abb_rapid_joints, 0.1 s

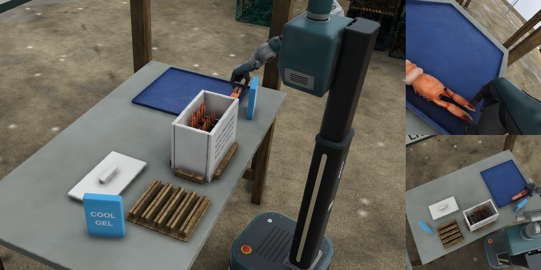R joints 72 69 -119 94 28 -13 61, 487 -328 25, 1 1 -100, 96 29 1, 18, tips 15 24 124, 15 71 125, 7 44 74, -10 40 66, -21 39 60. Torso joints 732. Base. Camera -420 1316 1063, 45 -68 -58, -81 -58 4
MoveAbsJ [72.1,68.8,-119.3,94.5,27.9,-13.4,61.0], vmax, fine, tool0;
g_MoveTo 18.3;
Set_thumb [14.7,23.9,124.3];
Set_index [15.0,70.6,125.4];
Set_middle [6.7,43.8,74.0];
Set_ring [-10.1,40.2,65.6];
Set_little [-21.0,39.3,59.7];
Set_torso [731.8];
Set_base [0.0,0.0,0.0];

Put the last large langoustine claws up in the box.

MoveAbsJ [73.5,69.1,-120.2,95.3,28.8,-13.8,60.3], vmax, fine, tool0;
g_MoveTo 1.6;
Set_thumb [15.7,34.0,122.3];
Set_index [16.0,60.0,123.4];
Set_middle [6.7,43.8,71.0];
Set_ring [-10.1,40.2,62.6];
Set_little [-21.0,39.3,56.7];
Set_base [0.1,-0.1,0.0];
